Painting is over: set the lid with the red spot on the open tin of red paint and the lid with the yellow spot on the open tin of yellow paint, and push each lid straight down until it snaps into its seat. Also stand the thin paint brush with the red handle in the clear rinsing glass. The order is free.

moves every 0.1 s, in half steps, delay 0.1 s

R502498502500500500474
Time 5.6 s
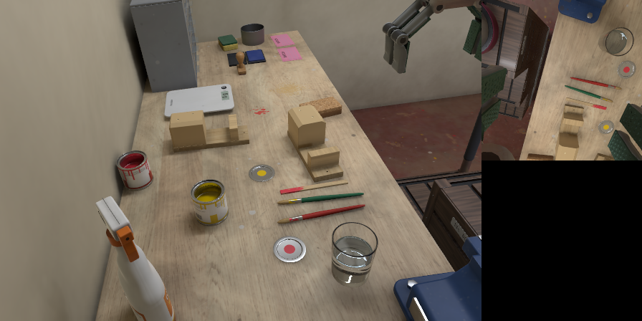C538 R563565382500600500401500490112

R491506511500508500500
R473518523500520500500
R458530531500530500500
R449536536500536500500
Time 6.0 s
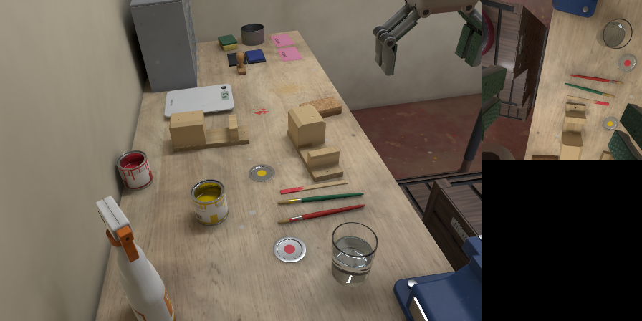C538 R558569385501600499400501502106

R447538540500538502500
R445538540502538502500
R447538540502538502500
R447538540500540500500
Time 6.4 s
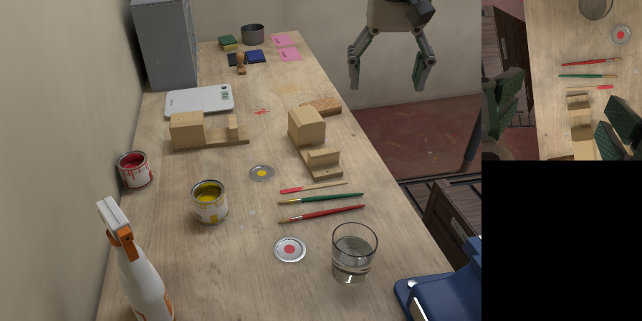C538 R547577393501600499404501529086

R447538540500540502500
R445538540502538502500
R447538540502538502500
R447538540502538500500
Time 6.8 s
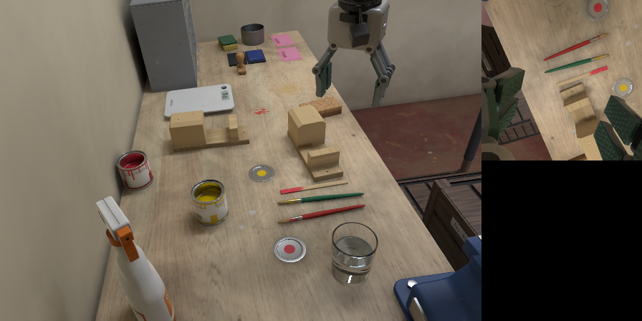C538 R535586401501600499416501555086

R447538540500538502500
R447538540500538502500
R447536540500540502500
R447536538502540500500
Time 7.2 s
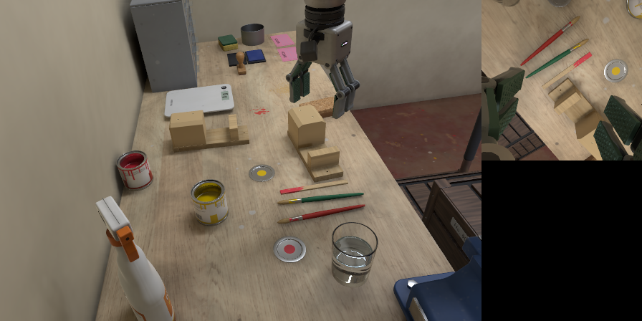C538 R524594409500600499435501576086

R447538540502538500500
R447540540502538502500
R447542540500538502500
R447546538500538502500
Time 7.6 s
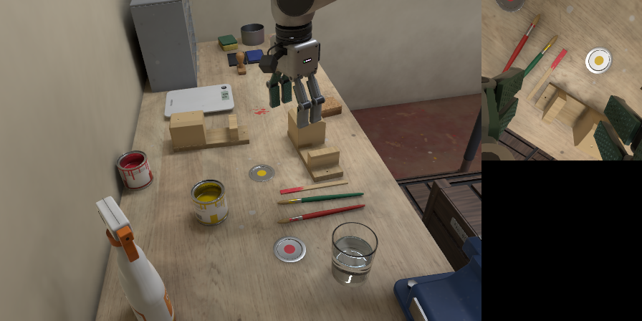C538 R512603417501600500459501591086

R447554538500538502500
R447560540502538502500
R456574535502534502500
R467590524500524500500
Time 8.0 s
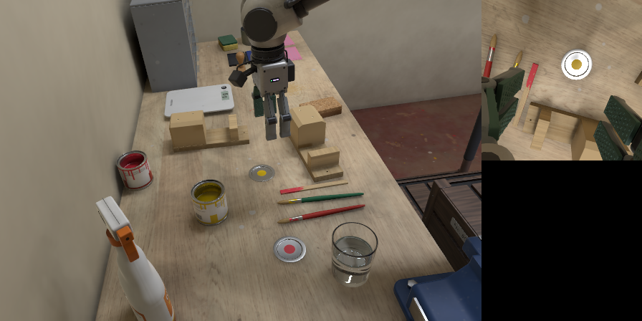C538 R501617424500600500484500599086

R482590514500514502500
R493578507
R502550502
hold
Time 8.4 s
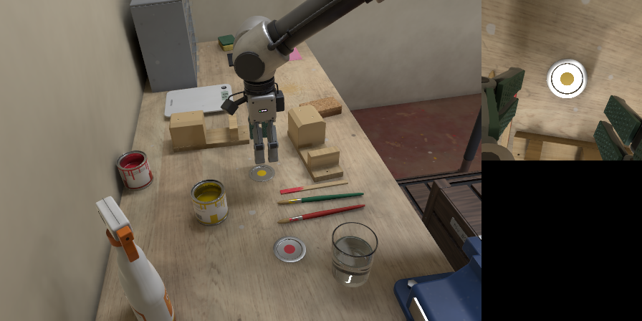C538 R499633426500600500491500600086

R502500500
hold
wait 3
R504494502
hold
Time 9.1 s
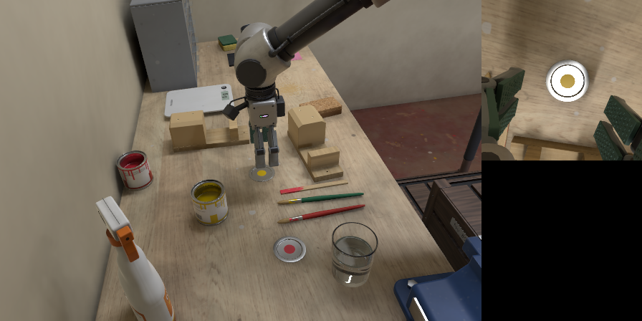C538 R499634426500600500490500600086

hold
hold
R495528505
R487558511
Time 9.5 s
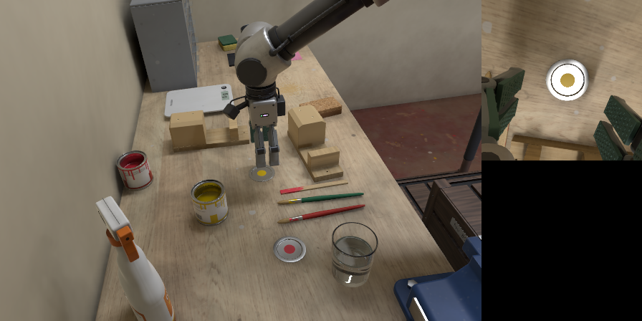C538 R499635426500600500490500600086

R487572509
R493562505500500500500
R502546502
R502530502
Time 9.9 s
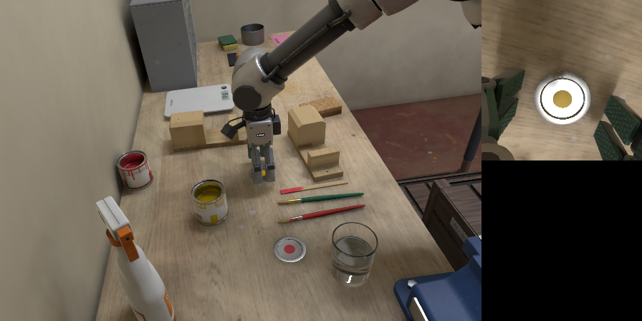C538 R497649427500600500490500600086

R502512502
hold
hold
R502502502
R502504502
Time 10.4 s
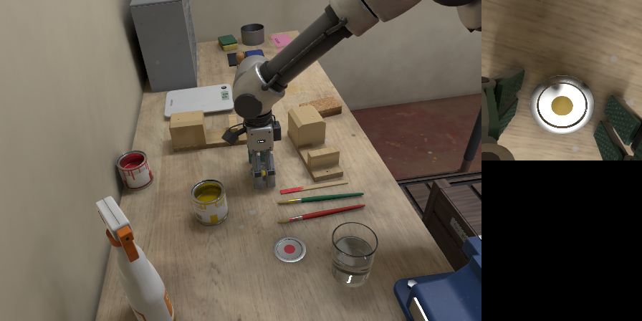C538 R497651427500600500491500600086

hold
hold
R502498500500500500490
R502494500500500500490
R502494500500500500479
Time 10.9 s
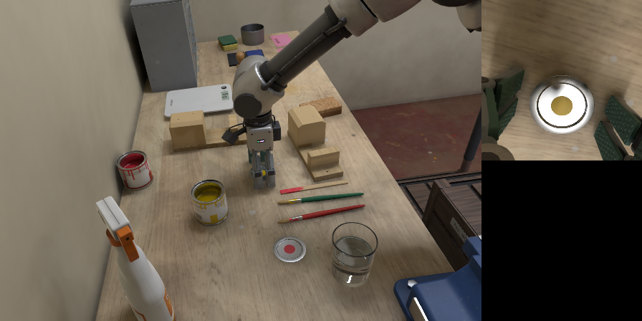C538 R497651427500600500491500600086

hold
hold
R502502502
hold
R502502502500500500496
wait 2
R502468502
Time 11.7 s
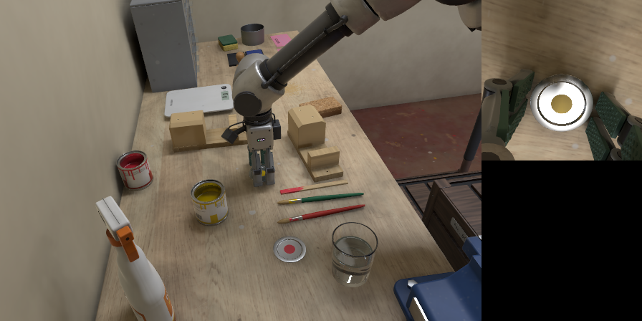C538 R497650427500600500491500600069

R502434502
R502402502
R500396498500500500500
R488398486
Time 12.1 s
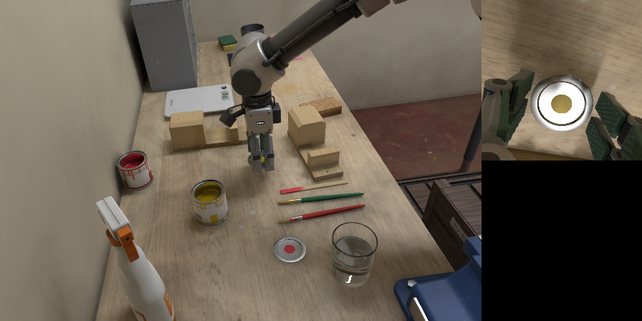C538 R496633427500600500491500600069

R473410471
R453434452
R439456438
R430480429
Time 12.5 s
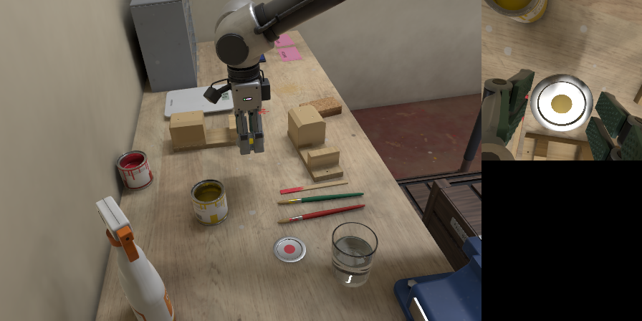C538 R487619418500600500491500600069

R428496427
R428504427
R432504430
R443502439
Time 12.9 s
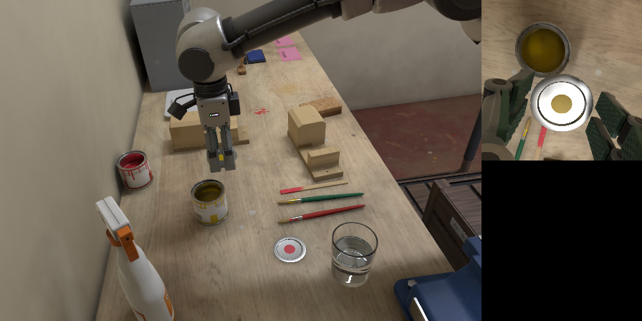C538 R472619402501600500490500600069

R457502455
R477500477
R493498493
hold
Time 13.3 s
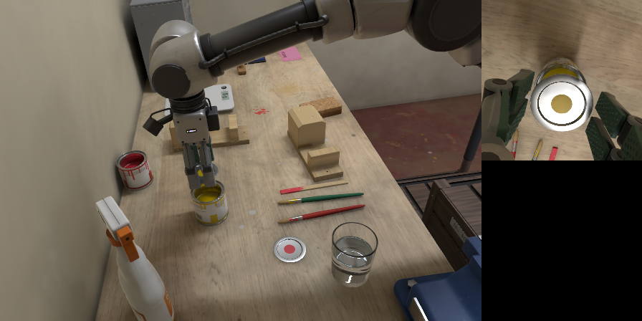C538 R466620396500600500490500600069

hold
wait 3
R502496504
hold
hold
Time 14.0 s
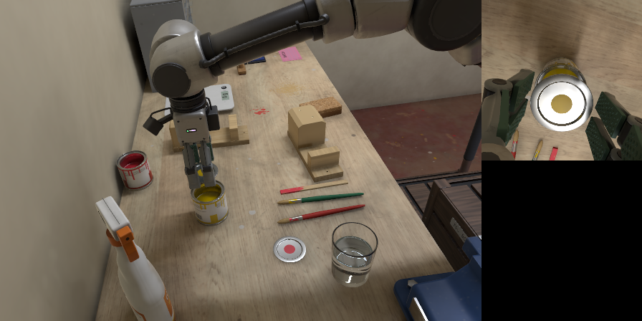C538 R466620396500600500490500600069

R502498502
hold
R504510500
R506534499
R506548499
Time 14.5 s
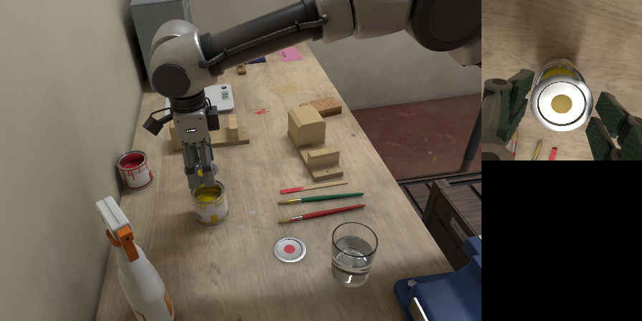C538 R466622396500600500490500600069

R504544500
R504532502
R502522502
R502512502500500500510
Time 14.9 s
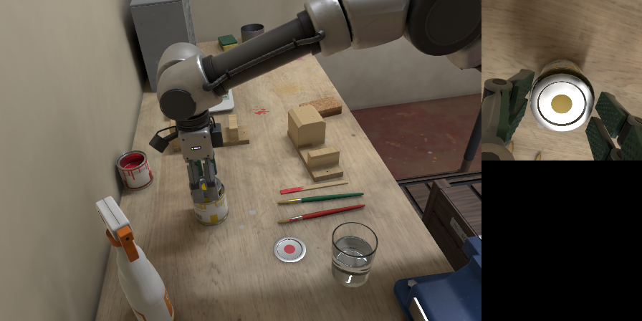C538 R467631396500600500490500600069

hold
hold
hold
hold
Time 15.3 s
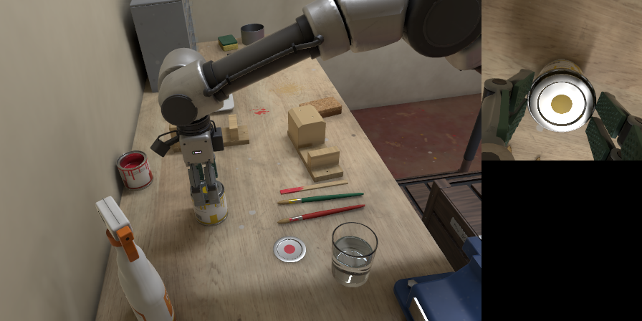C538 R467632396500600500490500600076

hold
hold
hold
R504484502
R504472502500500502460
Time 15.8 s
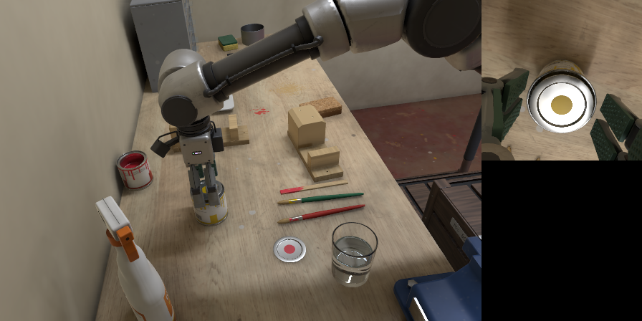C538 R467632396500600500490500600079

R502472502500500502460
R502484502500500500460
R502492502
R504494502500500500460
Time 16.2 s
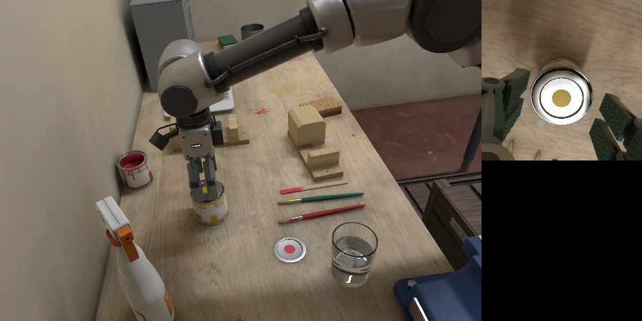C538 R467628396500600500490500600059

R502498502500500500480
R502502502
R502504500
R504504500
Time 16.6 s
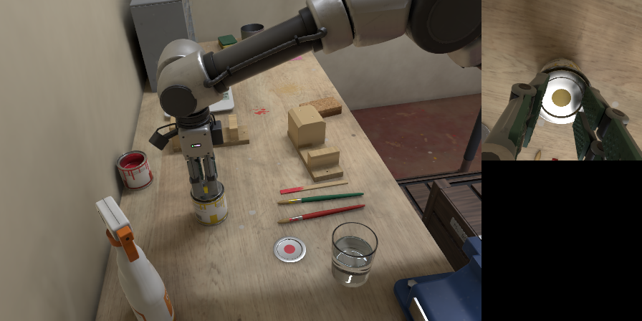C538 R467628396500600500490500600036

R502506502
R502506502
R502504502
R502502502
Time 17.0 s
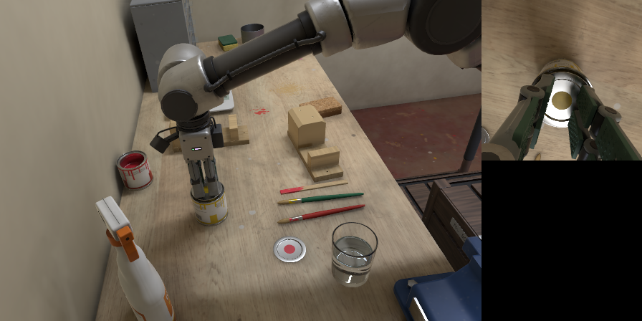C538 R467630396500600500490500600028

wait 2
R502508502
R502516502
R502522502
R502526502
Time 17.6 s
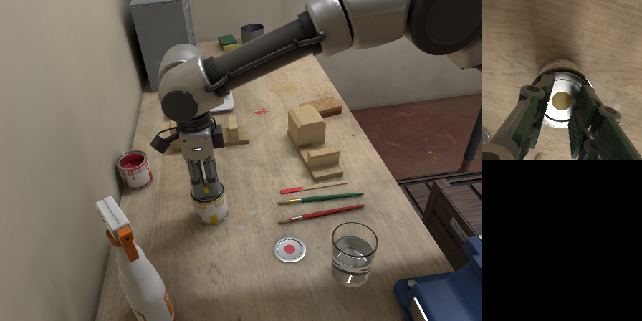C538 R467630396500600500490500600028

R502532502
R502534502
hold
hold
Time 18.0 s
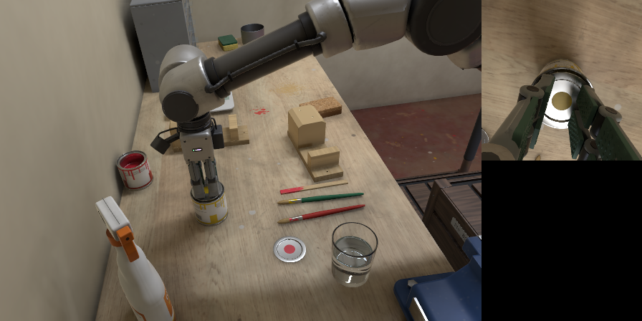C538 R467630396500600500490500600029

R504498502
R504462504500500500500
R496432520499500508500
R483422538498500518540
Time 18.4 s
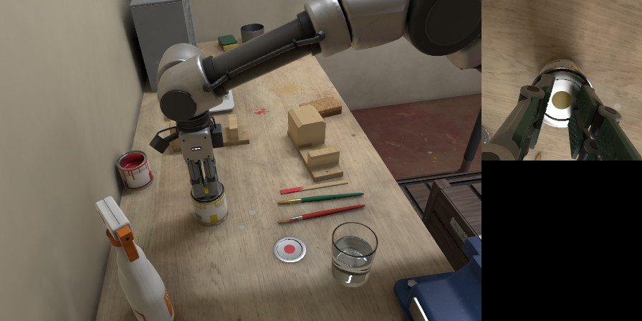C538 R467626396500600500490500600028

R455448557497500526540
R426474566498500532540
R411492572498500534540
R411494572498500534540
